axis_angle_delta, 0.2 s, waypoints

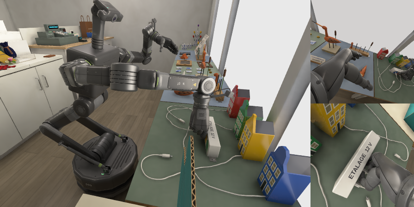R 682 -225 16, 2 42 -91, 4 -90 -42, 0, tips 16 36 104, 19 59 109, 6 45 62, -10 43 56, -22 42 51. L 454 241 283, 36 -72 -59, -88 -48 5, 96, tips 15 12 123, 21 -106 124, 4 -106 125, -13 -107 122, -28 -104 102. Base. Camera 602 -803 456, -20 86 -48, 97 23 1

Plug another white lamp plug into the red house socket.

right position: -0.1 0.1 -0.1; rotation: -0.12 0.73 0.68 0.5; gripper: 0.1; thumb: 0.0 -0.1 0.0; index: 0.0 0.0 0.0; middle: 0.0 0.0 0.0; ring: 0.0 0.0 0.0; little: 0.0 0.0 0.0
left position: 0.0 0.0 0.0; rotation: 0.57 -0.82 -0.06 0.1
